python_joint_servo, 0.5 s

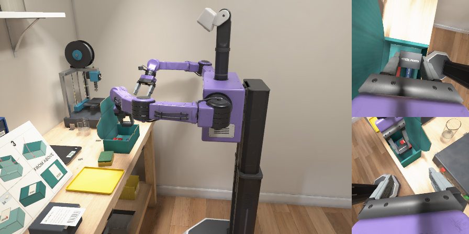R joints 124 82 63 107 104 76 -68, 506 -296 225, 28 60 -74, 91 -42 0, 94. L joints 93 5 83 65 88 75 -56, 555 -119 111, 0 -42 -91, -100 0 0, 55. Torso joints 784. Base. Camera 121 1158 670, 11 -92 -37, -99 -12 -1
right.servo_j([2.166, 1.438, 1.105, 1.870, 1.810, 1.327, -1.179])
right.gripper.move(0.094)
left.servo_j([1.616, 0.081, 1.442, 1.126, 1.540, 1.311, -0.971])
left.gripper.move(0.055)
torso.move(0.784)
base.move(0.000, 0.000, 0.000)

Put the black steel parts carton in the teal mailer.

left.servo_j([1.475, 0.045, 1.401, 1.047, 1.512, 1.193, -0.991])
left.gripper.move(0.052)
